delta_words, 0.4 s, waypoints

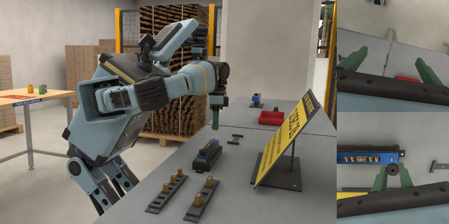R 182 280 1139, 1 100 0, 13 0 99, 26. L 160 103 1652, 0 100 0, 35 0 94, 110. Base. Camera 393, 0 20 98, 100 -1 0

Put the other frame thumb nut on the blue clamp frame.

R left 2 down 2 near 2 ccw 3 close 11 L down 1 tipaway 0 B500500500
